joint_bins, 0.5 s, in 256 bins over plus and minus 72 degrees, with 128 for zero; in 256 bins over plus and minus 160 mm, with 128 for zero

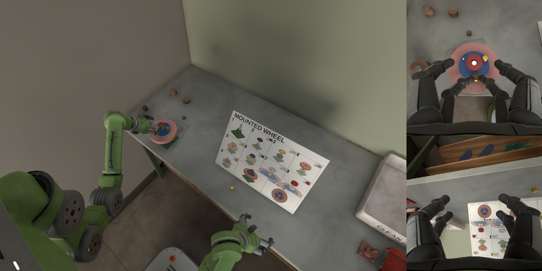R joints -6 -47 62 105 135 107 68, 454 -209 121, 54 -14 -83, 18 98 -5, 90, tips 19 -53 146, 18 53 146, -18 53 147, -18 -53 147. L joints 38 -16 67 69 55 -106 91, 544 438 152, 61 1 -79, 1 -100 -1, 73, tips 18 44 146, 18 -45 147, -18 -6 146, -18 17 150. Torso joints 739. Base. Camera 242 -231 1017, 38 42 -82, 65 -75 -8

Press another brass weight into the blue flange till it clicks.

128 128 128 128 128 128 128 182 128 128 128 128 128 128 128 128 128 128 128 128 128 129 127 127 128 129 127 146 128 128 128 128 128 128 128 128 128 128 128 128 128 128 128 128
